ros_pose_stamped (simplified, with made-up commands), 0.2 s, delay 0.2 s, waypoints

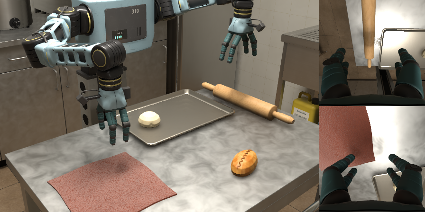R 571 -357 91, -1 1 -100, -98 22 1, 73, tips 19 -45 131, 19 45 131, -19 45 131, -19 -45 131. L 543 186 202, 0 0 -100, 0 -100 0, 112, tips 19 66 131, 19 -66 131, -19 -66 131, -19 66 131. Camera 1348 -817 589, -71 57 -43, 62 78 0
right_pose: {position: {x: 0.5706, y: -0.3570, z: 0.0914}, orientation: {x: -0.625, y: 0.781, z: 0.008, w: 0.001}}
right_gripper: {position: 0.0734}
right_thumb: {thumb_x: 0.0186, thumb_y: -0.0449, thumb_z: 0.1310}
right_index: {index_x: 0.0186, index_y: 0.0447, index_z: 0.1311}
right_middle: {middle_x: -0.0186, middle_y: 0.0447, middle_z: 0.1311}
right_ring: {ring_x: -0.0186, ring_y: -0.0448, ring_z: 0.1311}
left_pose: {position: {x: 0.5431, y: 0.1858, z: 0.2016}, orientation: {x: -1.000, y: -0.001, z: 0.001, w: 0.000}}
left_gripper: {position: 0.1117}
left_thumb: {thumb_x: 0.0186, thumb_y: 0.0661, thumb_z: 0.1310}
left_index: {index_x: 0.0186, index_y: -0.0661, index_z: 0.1310}
left_middle: {middle_x: -0.0186, middle_y: -0.0661, middle_z: 0.1310}
left_ring: {ring_x: -0.0186, ring_y: 0.0661, ring_z: 0.1310}

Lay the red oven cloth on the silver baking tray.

right_pose: {position: {x: 0.6104, y: -0.4303, z: 0.0505}, orientation: {x: -0.687, y: 0.726, z: 0.000, w: 0.000}}
right_thumb: {thumb_x: 0.0186, thumb_y: -0.0455, thumb_z: 0.1310}
right_index: {index_x: 0.0186, index_y: 0.0447, index_z: 0.1310}
right_middle: {middle_x: -0.0186, middle_y: 0.0443, middle_z: 0.1311}
right_ring: {ring_x: -0.0186, ring_y: -0.0444, ring_z: 0.1311}
left_pose: {position: {x: 0.5428, y: 0.1863, z: 0.2015}, orientation: {x: -1.000, y: -0.001, z: 0.001, w: 0.000}}
